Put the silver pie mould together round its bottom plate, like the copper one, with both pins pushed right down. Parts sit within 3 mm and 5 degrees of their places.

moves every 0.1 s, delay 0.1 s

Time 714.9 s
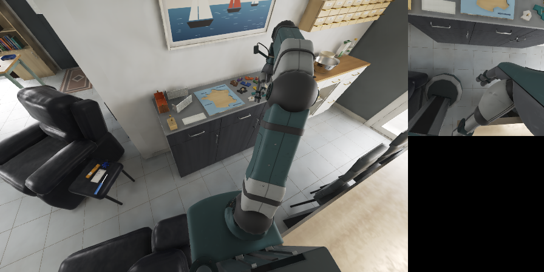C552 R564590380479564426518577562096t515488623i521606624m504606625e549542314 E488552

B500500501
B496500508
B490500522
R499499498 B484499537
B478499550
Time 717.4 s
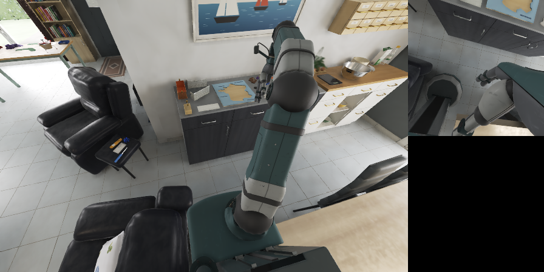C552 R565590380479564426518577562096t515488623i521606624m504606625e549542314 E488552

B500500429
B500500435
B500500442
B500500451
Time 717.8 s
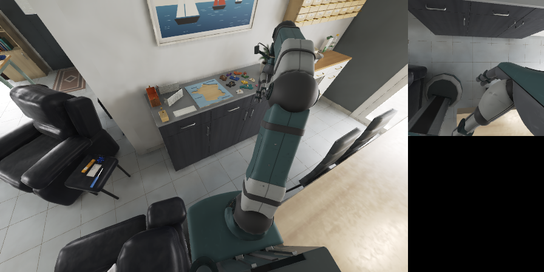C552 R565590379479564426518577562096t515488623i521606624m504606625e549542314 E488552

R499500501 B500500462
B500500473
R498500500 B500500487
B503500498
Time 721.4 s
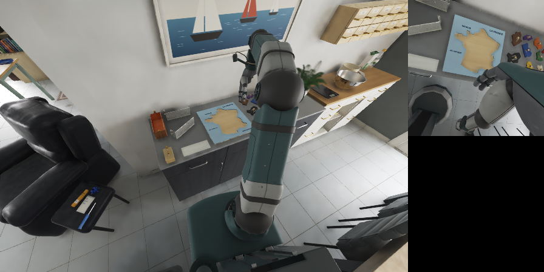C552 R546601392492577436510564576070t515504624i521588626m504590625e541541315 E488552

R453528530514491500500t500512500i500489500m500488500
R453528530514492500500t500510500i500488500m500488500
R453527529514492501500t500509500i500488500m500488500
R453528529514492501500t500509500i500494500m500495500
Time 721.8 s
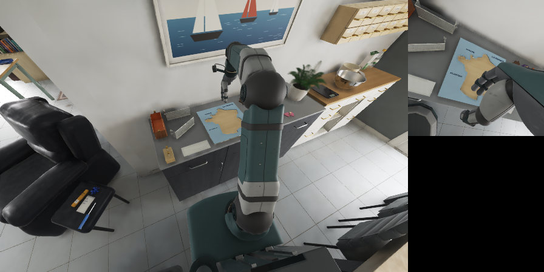C552 R526613406501588452498548588041t515518624i521574626m504575625e534543318 E488552

R452529530514493502500t500503500i500495500m500495500
R453528530514494503500t500503500m500497500
R453528530514494503500t500502499i500497499m500498499
R453528529514494503500t501512497i500492497m500496498
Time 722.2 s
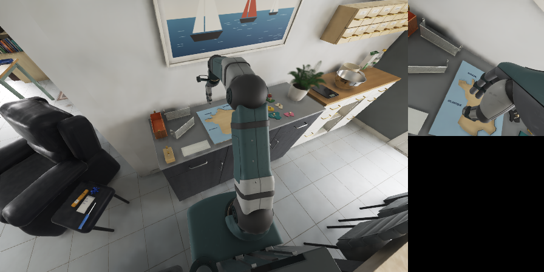C552 R506626420503595470487530595027t515525624i521566626m504567625e526548323 E488552

R453529529514494504500t500504499i500497499m500498499
R453528530514495504500t501509498i500494499m500496500
R453529530514495504500t501512496i500493498m500495499
R454529530514495505500t499495501i500504501m500502501
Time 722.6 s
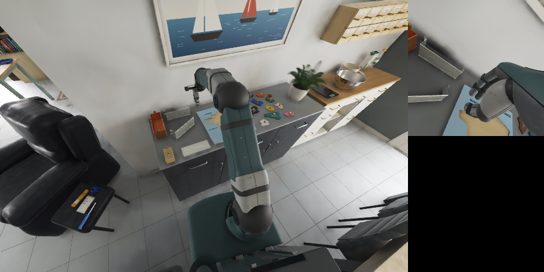C552 R486638433500599490477510597016t516532623i521561624m504564624e518557330 E488552

R454529529514496505500t499492503i500507502
R454529529513496505500
R456528529513496505500
R461526526512497505500t500499500
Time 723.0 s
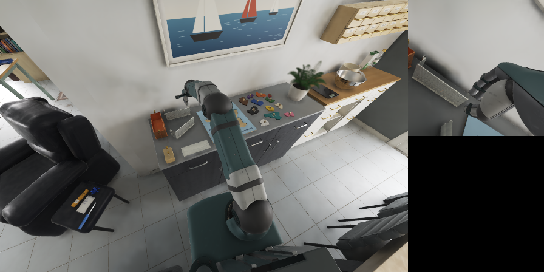C552 R466651447494599508470490595021t515529624i521565625m504566625e510573338 E488552

R465523522510497505500
R473518518508498504500
R480513514507499503500
R489507508504499502500
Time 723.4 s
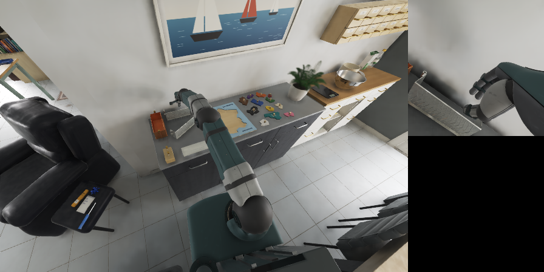C552 R451660457487597522467475591023t515528624i521565625m504566625e503592343 E488552

hold
hold
hold
R500509499
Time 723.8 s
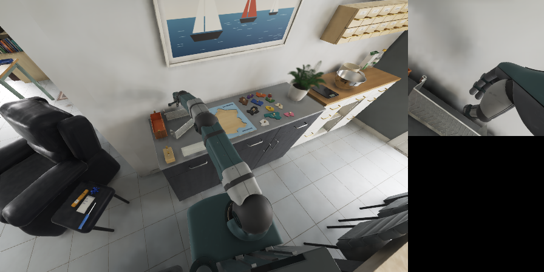C552 R448662459485596525467471590023t515528624i521565625m504566625e502598343 E488552

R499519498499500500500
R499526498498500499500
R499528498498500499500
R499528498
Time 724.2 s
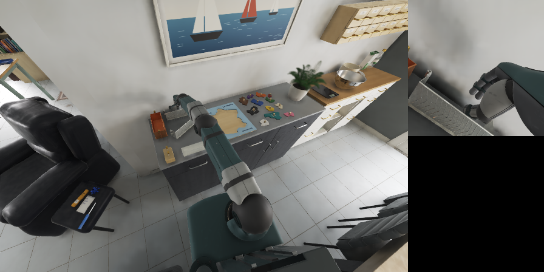C552 R447669459486596524466473590023t515528624i521565625m504566625e502602344 E488552

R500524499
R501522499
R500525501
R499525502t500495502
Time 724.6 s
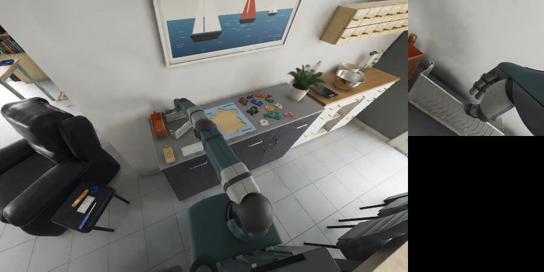C551 R447675459485596524467473590019t515532623i521565625m504566625e501609346 E488552

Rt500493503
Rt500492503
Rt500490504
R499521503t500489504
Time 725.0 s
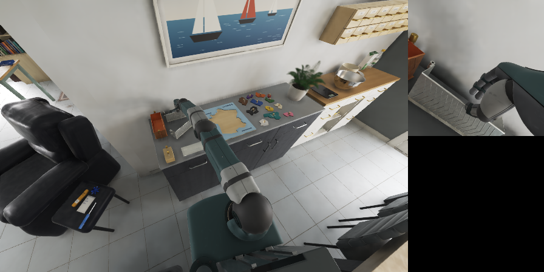C551 R446675459485596523466473590018t515533622i521565625m504566625e501609346 E488552

R499507503t500488504
R499491503t500488504
R499474502501500500500t500493501
R502468495t500499500
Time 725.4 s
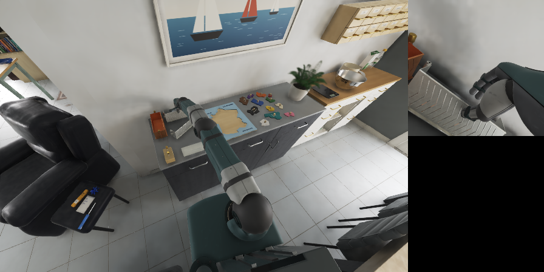C552 R447673458486597522466474591030t515521626i521565625m504566625e502606343 E488552

R502483491501499500500t500504499
R501499491500499499500t500507498
R500504494
hold
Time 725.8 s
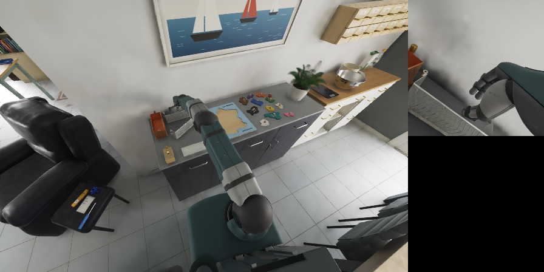C552 R448668455486596523465474590026t515525625i521565625m504566625e502595342 E488552

hold
R500500500t500501500
R500502499
R500509496499500499500
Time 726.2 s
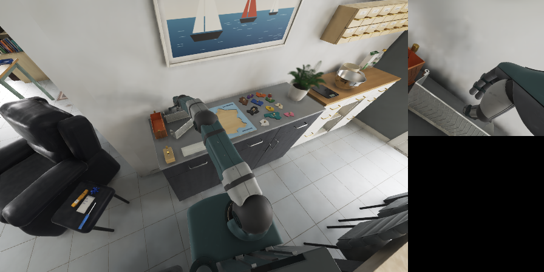C552 R448668454486596523465474590023t515527624i521565625m504566625e502594342 E488552

R500517493498499498500
R500524494498499498500
R500526496
R500521498499500500500
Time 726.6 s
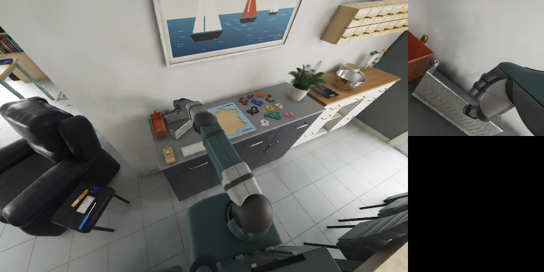C552 R448676452488597520463477590023t515528624i521565625m504566625e501597343 E488552

R500514499
R500507500
hold
hold
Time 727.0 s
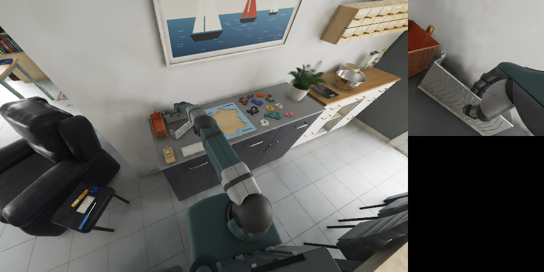C552 R448681452488597519464478590023t515528624i521565625m504566625e501601343 E488552

hold
Rt500505500i500495500m500495500
hold
Rt500505500i500494500m500495500
Rt500505500i500494500m500495500
Rt500505500i500494500m500495500
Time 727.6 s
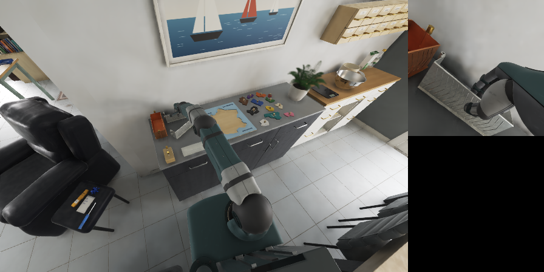C552 R448681452488597519464477590014t515532624i521561626m504561625e501601343 E488552

Rt500505500i500494500m500495500
Rt500505500i500494500m500495500
Rt500505500i500495500m500495500
Rt500505500i500497499m500495500
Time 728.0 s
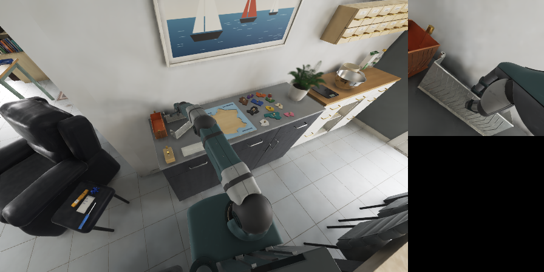C552 R448681452488597519464477590002t515538625i521554626m504556625e501601343 E488552

Rt500503499i500496498m500499499
Rt501508497i499492497m500499499
Rt501515494i499491496m500498498
R500499500t502518493m500497498
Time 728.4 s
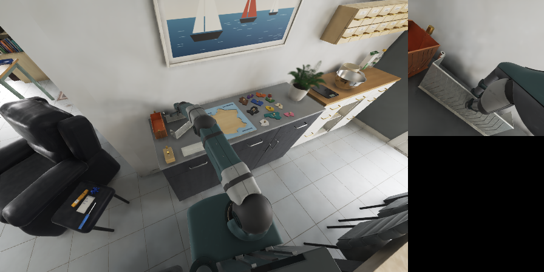C552 R448681452488597519464478590000t515537625i521550626m504553625e501601343 E488552

R500495500
R500489500t502516494i499494497
R500482500
R500476500
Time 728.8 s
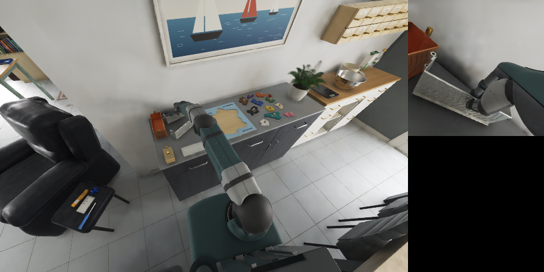C552 R448679452488597519464478590000t514538625i521549625m504553625e501599343 E488552

R500474500
R501480500
R501490500
hold
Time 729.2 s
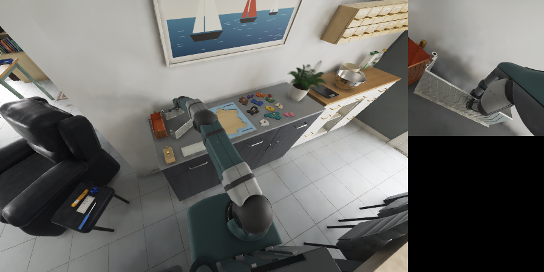C552 R448670452488597519464477590000t514538625i520549625m504553624e502593342 E488552

hold
R500499499
Rt504516494i500496498
hold
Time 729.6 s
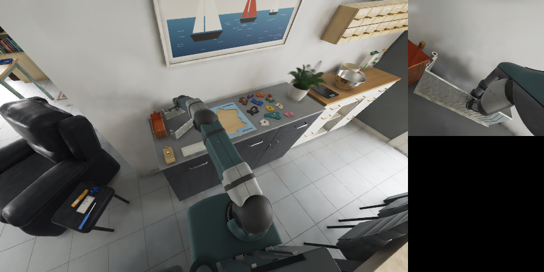C552 R448669452488597519464478590000t514538625i520549625m504553624e502593342 E488552

hold
R505490492501500500500
R511480483
R517472473501501501500
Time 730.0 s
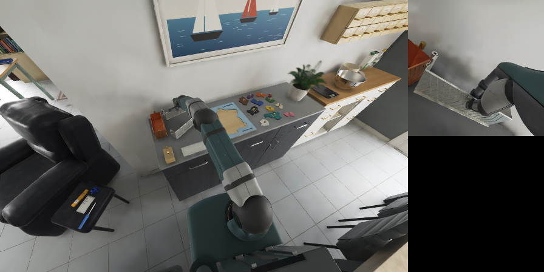C552 R449668450488597520464477590000t514538625i520549625m504553624e502589341 E488552

R521472466499502501500
R524479459497503501500
R527489454494504501500
R529497451491505501500
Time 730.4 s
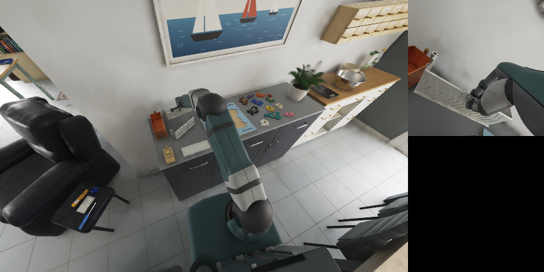C552 R457658436487597520466477591000t514538624i520549625m504553624e507566332 E488552

R529502451490506501500
R529504451490506501500
R528505451491505500500
R527509450492505500500
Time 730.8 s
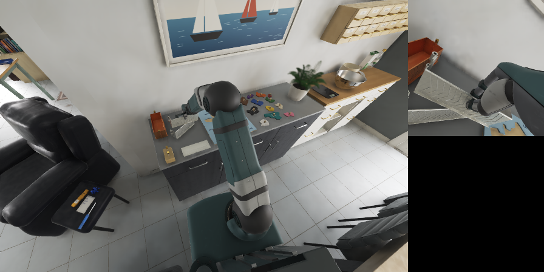C552 R469658414486599509475488596000t514538624i520549625m504553624e513551322 E488552

R527513451494504500500
R526517451496503500500
R525519452497503500500i500497498m500496498
R524519454498502500500
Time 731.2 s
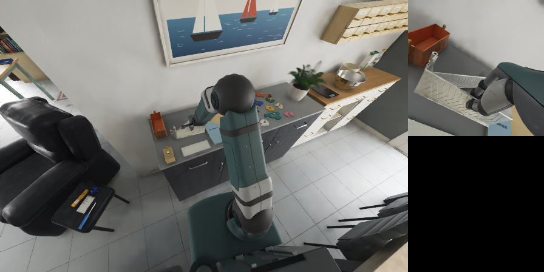C552 R481663392485599502480495598000t514538624i520549625m504553624e517543314 E488552

R523518457499502500500
R520516462499502500500
R516514468
R512511476499501500500
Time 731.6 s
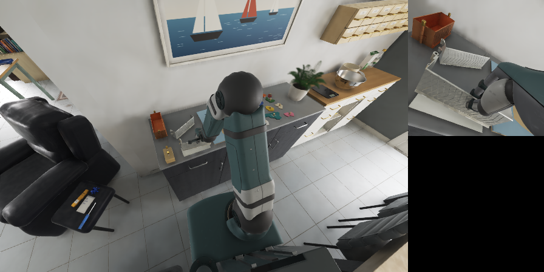C552 R490671374485599501484497599000t515538624i521549625m504553624e519541311 E488552

R509507483499501500500
R505503491
R502501497
hold
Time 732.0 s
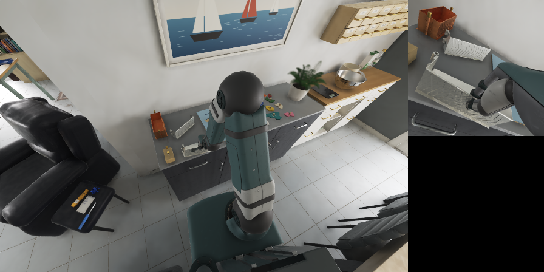C552 R494675366485599500485497599000t515538624i521549625m504553624e520541311 E488552

hold
R498504502500498499500
R496509504500496498500
R496509503t504517494m501495498
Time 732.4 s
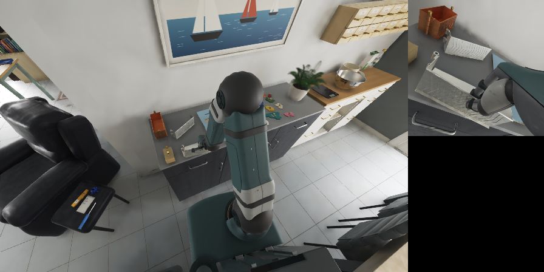C552 R494676366486599500484498599000t515538624i521549625m504553624e519541312 E488552

R498507501
R498506499501499500500
R496505497501498500500
R494504498
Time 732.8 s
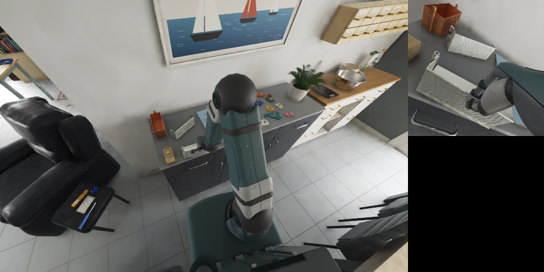C552 R493679367487599500481498598000t515538624i521549625m504552624e517544316 E488552

R495503498500499500500
R497502498
R499502499
hold
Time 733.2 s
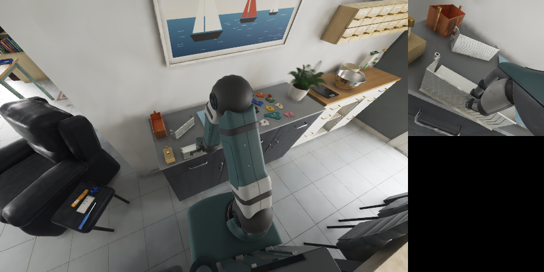C552 R491681366487599500479497598000t515538625i521549625m504552624e516545317 E488552

hold
hold
R499500502501497498500
R498500505501494496500
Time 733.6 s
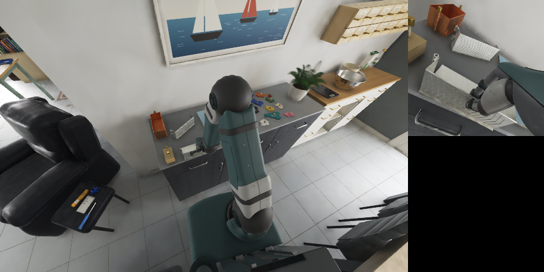C552 R491681366487599500479497598000t515538625i521549625m504552624e516546317 E488552

R496500508
R496500510
R497500509
R497500507
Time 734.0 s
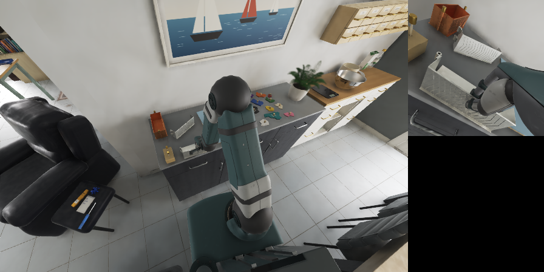C552 R490681369491600500474497596000t515538625i521549625m504551624e515546317 E488552

R498500505
R499500503
hold
hold
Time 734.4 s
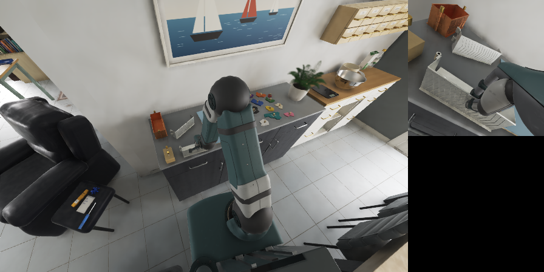C552 R489681371491600500474497596000t515538625i521549625m504551624e515547318 E488552

hold
R500500501501498499500
R499500502
R499500502500498499500
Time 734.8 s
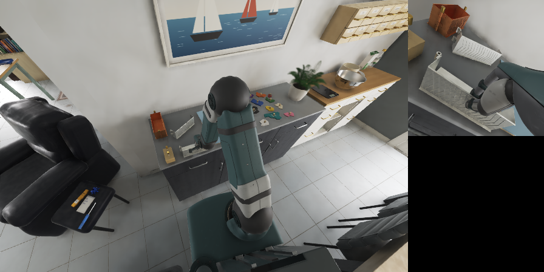C552 R489681372492600501472497596000t515538625i521549625m504551624e515547318 E488552

hold
R500500500500500500500
hold
R501501500t503513495i500498499m500497498
Rt501504499i500499500m500499500
Rt500499500i500501500m500501500
